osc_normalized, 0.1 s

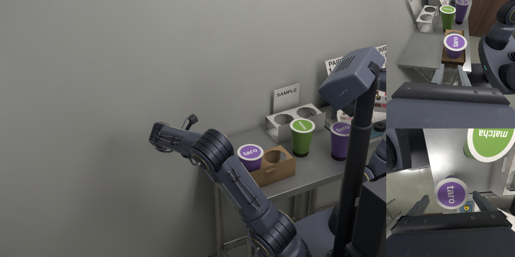R 333 -325 154, 0 0 -100, 99 -12 0, 110. L 439 173 177, -8 -78 -62, -100 10 0, 32. Base. Camera -767 860 1283, 72 -37 -58, -50 -87 -6

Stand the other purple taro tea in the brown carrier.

[0.004, -0.003, -0.010, 0.000, 0.000, 0.000, -0.93, 0.000, 0.000, 0.000, 0.000, 0.000, 0.000, 0.43, 0.000, 0.000, 0.000]
